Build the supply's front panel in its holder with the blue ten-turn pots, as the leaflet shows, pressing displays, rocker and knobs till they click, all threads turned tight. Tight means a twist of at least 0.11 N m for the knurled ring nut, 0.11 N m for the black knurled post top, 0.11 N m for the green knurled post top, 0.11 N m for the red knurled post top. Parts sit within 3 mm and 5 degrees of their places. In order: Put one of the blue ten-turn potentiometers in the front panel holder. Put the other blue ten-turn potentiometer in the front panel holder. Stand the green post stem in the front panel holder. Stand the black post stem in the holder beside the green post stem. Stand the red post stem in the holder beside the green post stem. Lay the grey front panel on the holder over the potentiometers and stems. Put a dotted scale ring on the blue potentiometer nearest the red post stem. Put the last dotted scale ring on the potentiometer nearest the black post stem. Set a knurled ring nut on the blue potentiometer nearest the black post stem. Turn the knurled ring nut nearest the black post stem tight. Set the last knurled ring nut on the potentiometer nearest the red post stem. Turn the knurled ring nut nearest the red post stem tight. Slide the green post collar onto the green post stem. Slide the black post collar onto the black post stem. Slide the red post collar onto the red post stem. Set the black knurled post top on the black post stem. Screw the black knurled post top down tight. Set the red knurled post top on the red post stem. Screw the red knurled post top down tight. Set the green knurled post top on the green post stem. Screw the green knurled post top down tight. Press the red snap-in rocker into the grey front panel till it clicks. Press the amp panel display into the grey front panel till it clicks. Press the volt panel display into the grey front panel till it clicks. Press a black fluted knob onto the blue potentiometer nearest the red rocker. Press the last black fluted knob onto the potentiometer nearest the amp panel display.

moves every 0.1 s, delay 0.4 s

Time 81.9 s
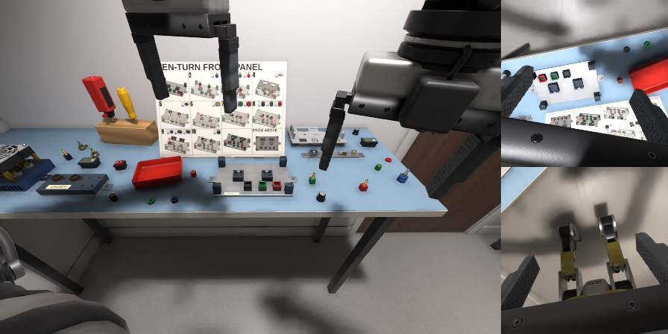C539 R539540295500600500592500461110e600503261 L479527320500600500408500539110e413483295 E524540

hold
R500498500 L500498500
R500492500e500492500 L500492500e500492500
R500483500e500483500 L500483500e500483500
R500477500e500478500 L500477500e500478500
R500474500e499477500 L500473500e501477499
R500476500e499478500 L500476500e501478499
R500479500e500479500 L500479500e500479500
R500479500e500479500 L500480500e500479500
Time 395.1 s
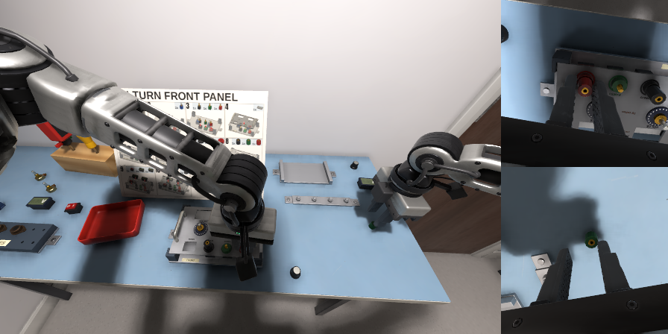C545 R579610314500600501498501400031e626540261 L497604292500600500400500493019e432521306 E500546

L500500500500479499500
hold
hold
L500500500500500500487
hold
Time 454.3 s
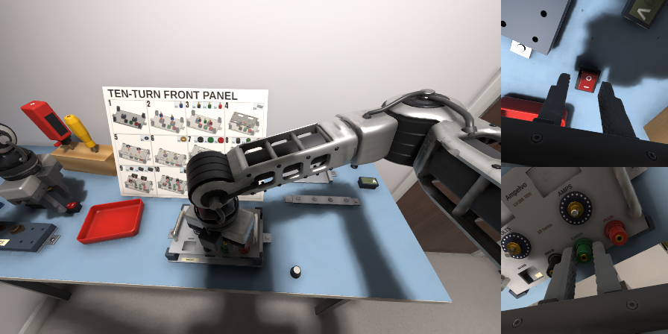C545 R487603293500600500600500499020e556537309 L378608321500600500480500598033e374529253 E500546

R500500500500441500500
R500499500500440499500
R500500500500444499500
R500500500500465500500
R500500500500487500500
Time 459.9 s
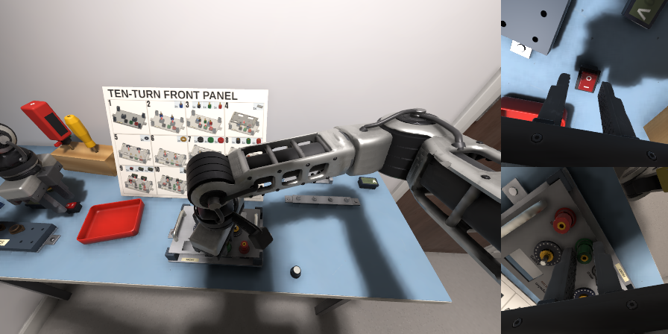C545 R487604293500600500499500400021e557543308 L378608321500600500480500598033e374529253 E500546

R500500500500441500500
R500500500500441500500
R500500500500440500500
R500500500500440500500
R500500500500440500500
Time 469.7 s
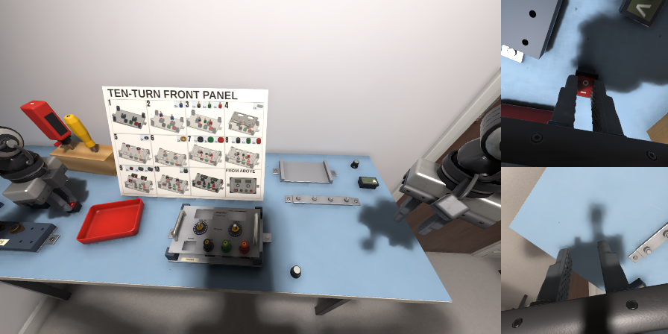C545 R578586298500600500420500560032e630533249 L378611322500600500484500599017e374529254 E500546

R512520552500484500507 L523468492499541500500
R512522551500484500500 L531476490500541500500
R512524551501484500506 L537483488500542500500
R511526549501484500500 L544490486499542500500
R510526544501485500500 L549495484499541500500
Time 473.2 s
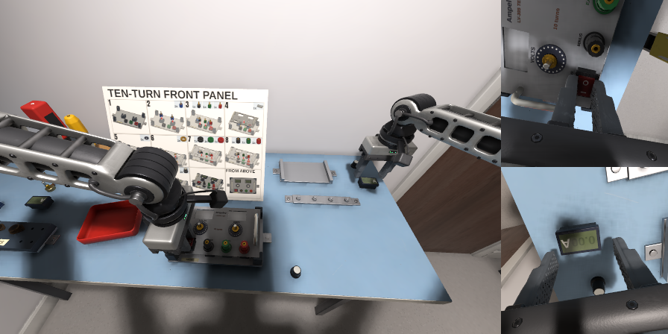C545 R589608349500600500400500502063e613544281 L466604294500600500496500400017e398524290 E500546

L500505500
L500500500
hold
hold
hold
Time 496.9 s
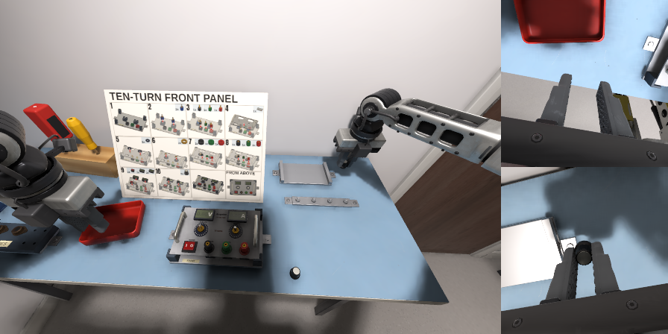C545 R567606356501599512600499498018e605545289 L423589295500600500600500495030e372528244 E500546

R443494471
R443494470
R443494470500501500500
R443493471
R443493471
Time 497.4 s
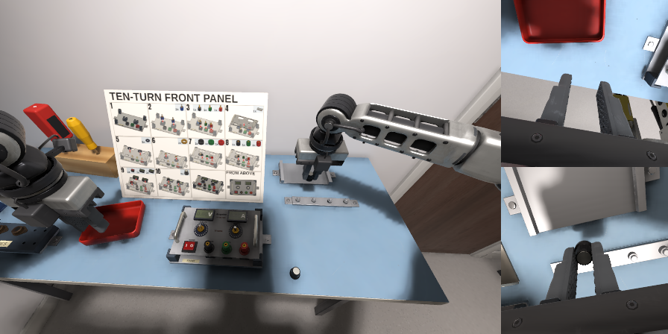C545 R533602338500599512600500497018e596546296 L423589295500600500600500495030e372528244 E500546

R443493471
R443494471
R443494471
R443496470
R446499472
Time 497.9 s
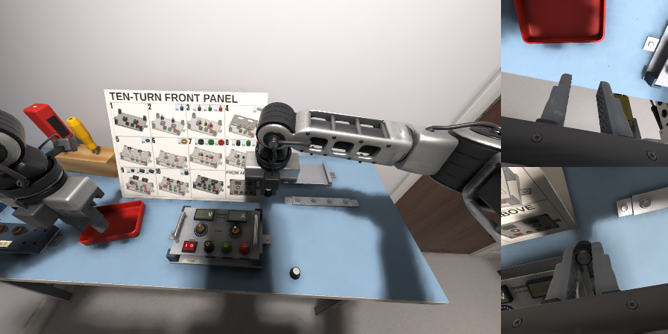C545 R505599323501599512600500496018e573548305 L423589295500600500600500495030e372528244 E500546

R459506479
R474511486
R488508493500501501500
R496502498
hold
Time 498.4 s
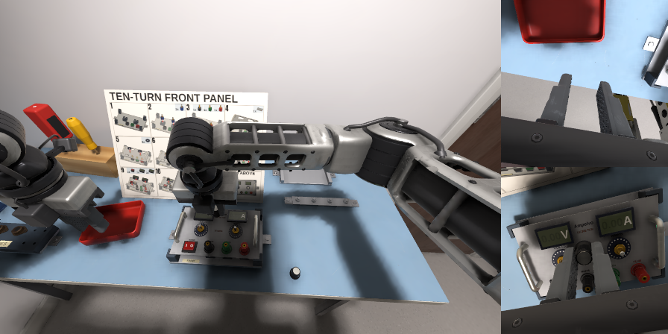C545 R474598306501599512600499496018e545548306 L423589295500600500600500495030e372528244 E500546

hold
R500501500
R499502499
R499503499
R500504500
R500505500
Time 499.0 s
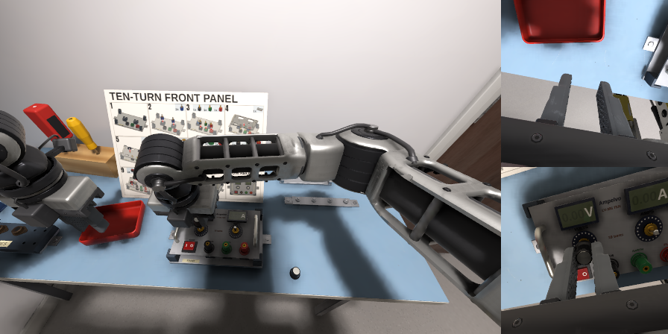C545 R471600304500599512600500495018e542550305 L423589295500600500600500495030e372528244 E500546

R500505500
R500504500
R500504500
R500505500
R500505500
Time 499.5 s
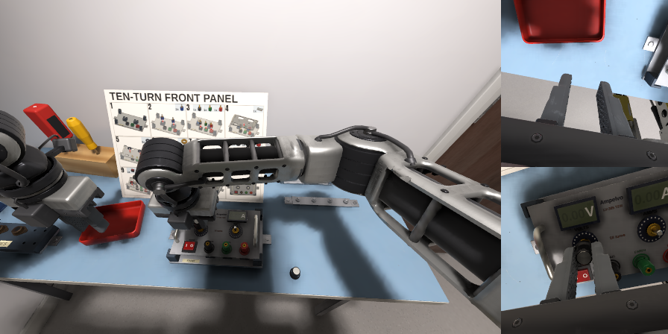C545 R470602304500599512600500495018e542551304 L423589295500600500600500495030e372528244 E500546

R500504500
R500504500
R500505500
R500505500e500506498
R500504500
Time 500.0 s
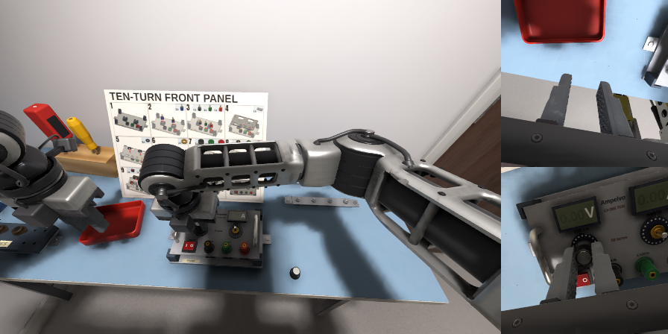C545 R470605304500599512600500495018e542552304 L423589295500600500600500495030e372528244 E500546

hold
hold
R500504500
R500505500
R500507500
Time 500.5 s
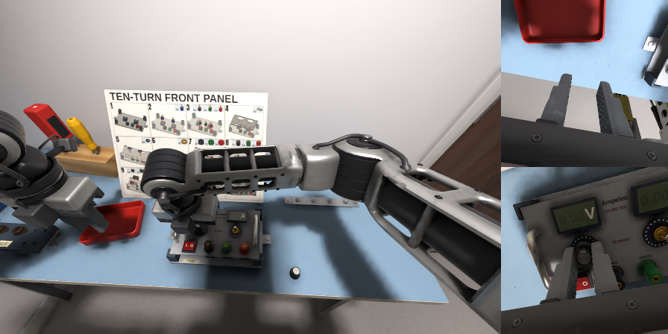C545 R470606304500599512600500495018e542553304 L423589295500600500600500495030e372528244 E500546

R500509500
hold
R500507500
R500505500
R500502500
hold
R500501500
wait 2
R500501500499500500510
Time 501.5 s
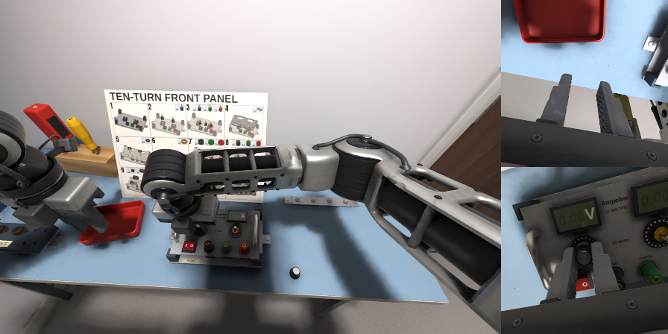C545 R470606304500599512600500495018e542553304 L423589295500600500600500495030e372528244 E500546

R500501500499500500506
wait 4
R500494500
R501482500
R511476496500499500500
R531479489498499500500
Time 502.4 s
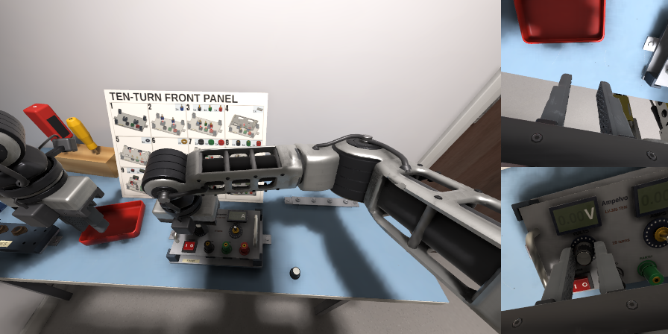C545 R470606304500599511600500495024e542553304 L423589295500600500600500495030e372528244 E500546

R546486484497500500500
R552493481497500500500e548494503
R554498480497499500505e551493499
R555500480497499499500e552497494
R555503479497500499500e553500489
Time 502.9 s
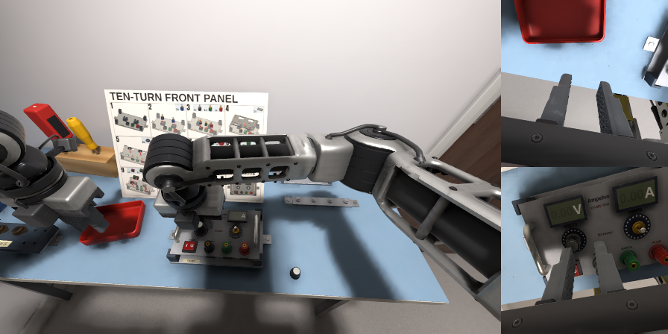C545 R482597300500600509600500496024e553550306 L423589295500600500600500495030e372528244 E500546

R554507479496500500500
R550514481496499500500
R544525483496499499500
R532530487497500499503
R516528493498500500500
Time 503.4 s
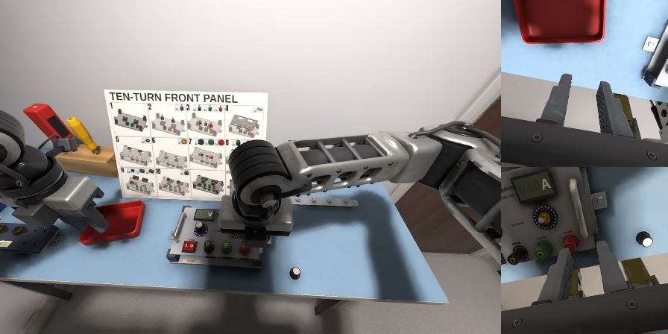C545 R511597290500600505600501497029e582548302 L423589295500600500600500495030e372528244 E500546

R505520498
R501509500499500499500
hold
hold
hold
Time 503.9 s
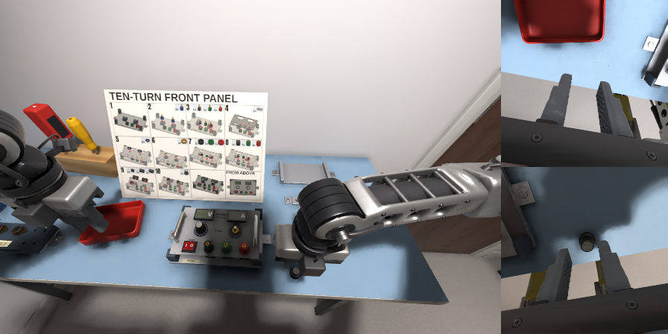C545 R525609285500600500600500498032e597553292 L423589295500600500600500495030e372528244 E500546

hold
R500507498
R500513496501500501500
R500514497
R501512498
R500508500
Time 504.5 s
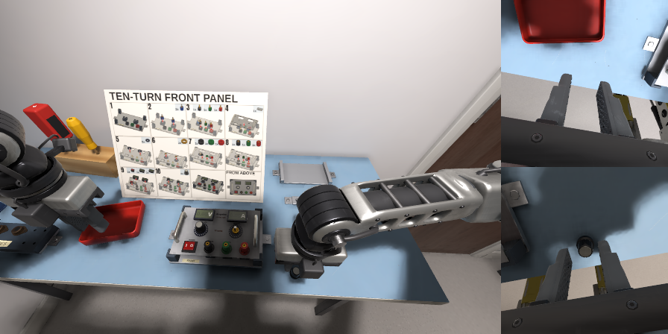C545 R525612284500600500600500498032e597554292 L423589295500600500600500495030e372528244 E500546

R500503500500500500469
hold
hold
hold
hold
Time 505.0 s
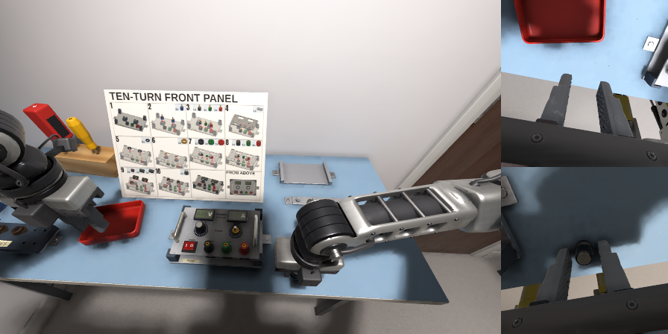C545 R525617284500600500600500498031e597557291 L423589295500600500600500495030e372528244 E500546

hold
R500485501
R497469502
R487457508
R476454515
R462465523499501500500
R451482529
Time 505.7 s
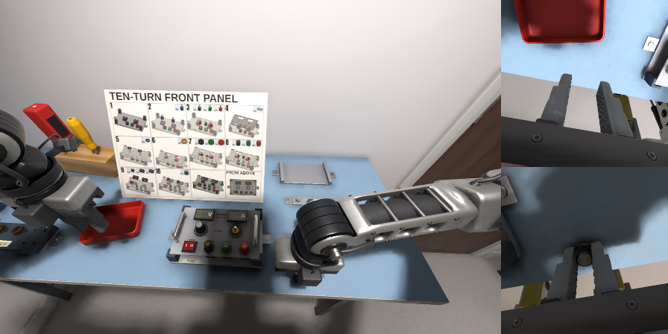C545 R525610284499600500600501498018e597554292 L423589295500600500600500495030e372528244 E500546

R446495532
R447503532
R460511524
R475515516
R489511508
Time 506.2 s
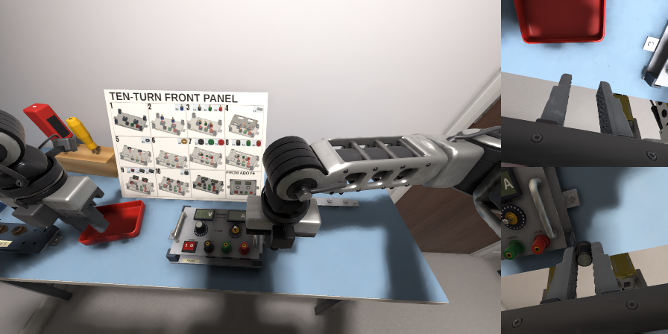C545 R504595296500600499600500497018e575547304 L423589295500600500600500495030e372528244 E500546

R497505502501500500500
hold
hold
hold
R500501501
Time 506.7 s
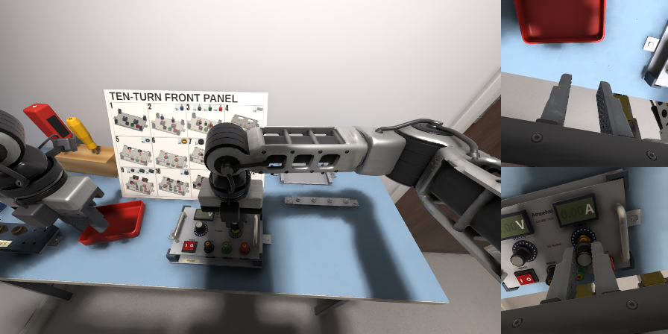C545 R491600303500600500600500497018e564549306 L423589295500600500600500495030e372528244 E500546

R500502500
R500504500
R500505500
R500506500
R500506500
R500505500
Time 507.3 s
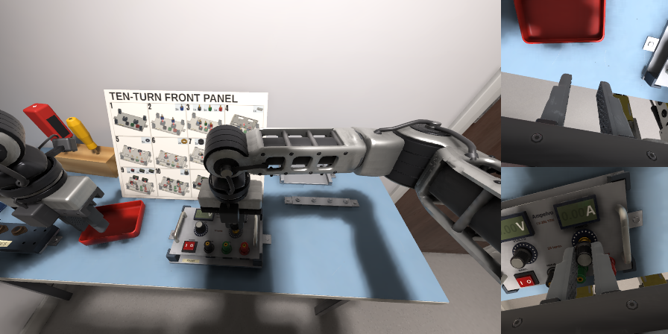C545 R491601303500600500600500497018e564549306 L423589295500600500600500495030e372528244 E500546

R500505500
R500506500
R500506500
R500505500
R500505500
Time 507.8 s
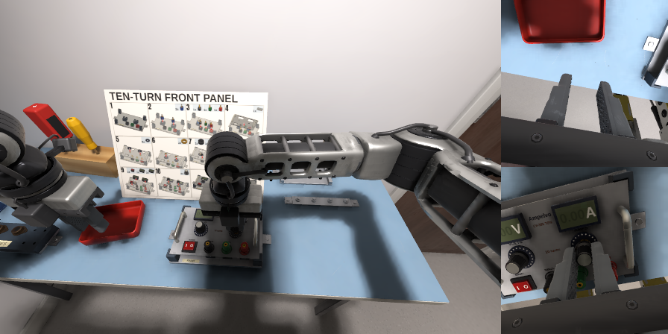C545 R491604303500600500600500497018e564550306 L423589295500600500600500495030e372528244 E500546

hold
R500500500
hold
hold
hold
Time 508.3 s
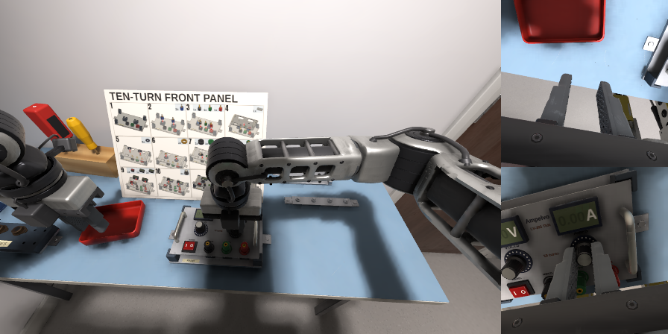C545 R491606304500600500600500497018e563551306 L423589295500600500600500495030e372528244 E500546

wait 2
R500502500
R500504500
R500506500
R500507500
R500508500
R500507500
R500504500
R500501500
hold
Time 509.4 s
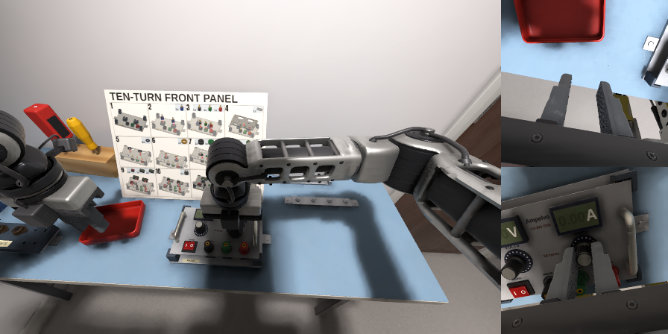C545 R491606304500600500600500497018e563551306 L423589295500600500600500495030e372528244 E500546

R500500500
hold
hold
R500500500500500500510
R500500500500500500506
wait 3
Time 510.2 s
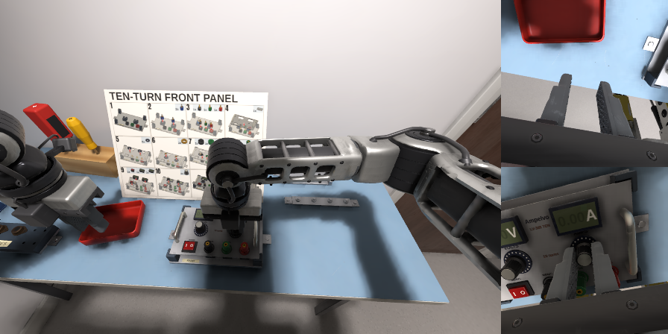C545 R491606303500600500600500497026e564551305 L423589295500600500600500495030e372528244 E500546

hold
R500493500
R500481500
R506467500
R516457499
R530458497
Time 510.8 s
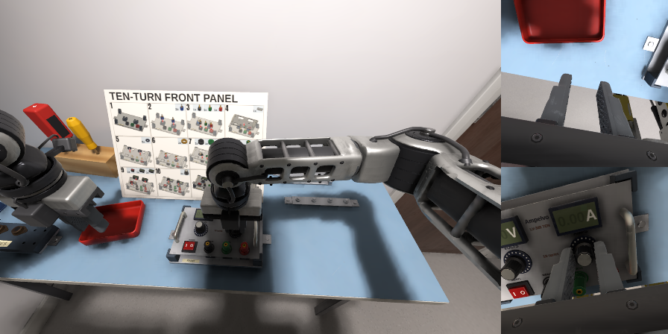C545 R491605303500600500600500497024e564551306 L423589295500600500600500495030e372528244 E500546

R545470495
R555483495499501500503
R559492495
R560498494
R560501494
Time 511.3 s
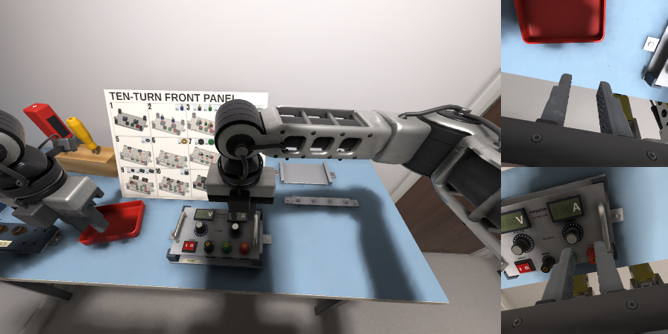C545 R504586303500600501600500497024e576541306 L423589295500600500600500495030e372528244 E500546

R561501494
R561501494
R560501494
R560501494500499499503
R560503494
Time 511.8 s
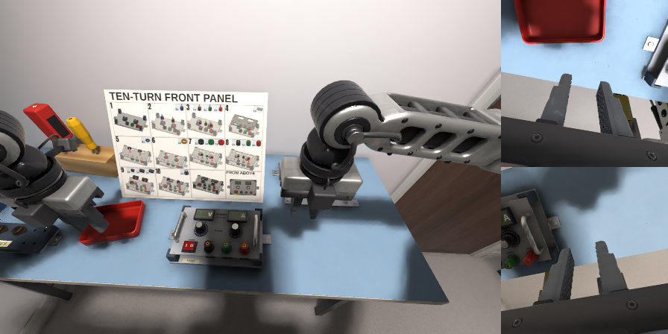C545 R536584300499600500600501496027e607539289 L423589295500600500600500495030e372528244 E500546

R558505495
R548509495
R533512497
R518511498
R507506500
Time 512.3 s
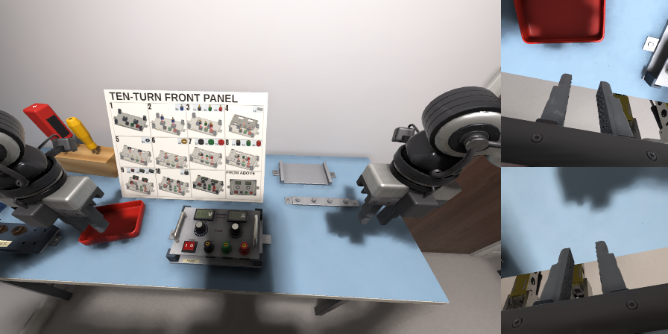C545 R568585298499600500600501497027e628534256 L423589295500600500600500495030e372528244 E500546

hold
R500500500
hold
R500500500
hold
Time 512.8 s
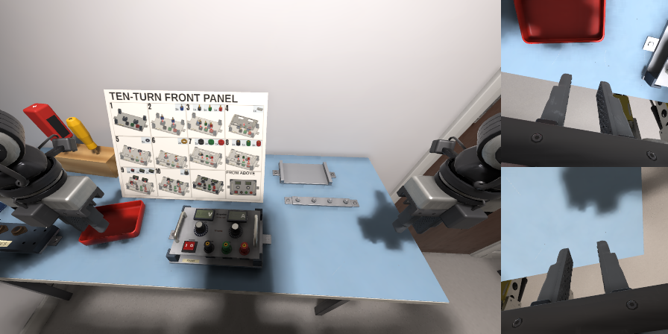C545 R578589297500600500600500497030e630532247 L423589295500600500600500495030e372528244 E500546

hold
hold
hold
hold
hold
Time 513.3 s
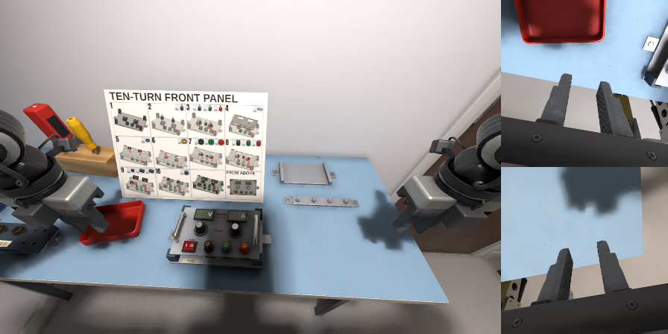C545 R578589297500600500600500497030e630532247 L423589295500600500600500495030e372528244 E500546

hold
hold
hold
hold
hold
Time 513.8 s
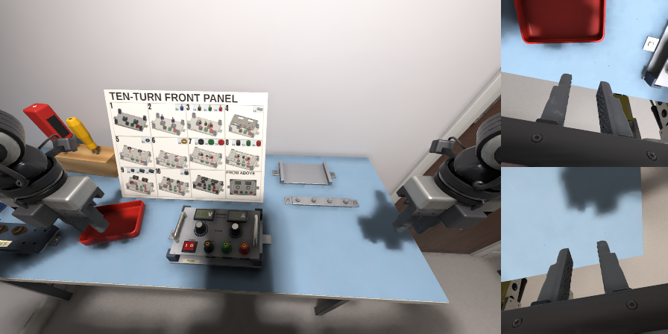C545 R578589297500600500600500497030e630532247 L423589295500600500600500495030e372528244 E500546

done
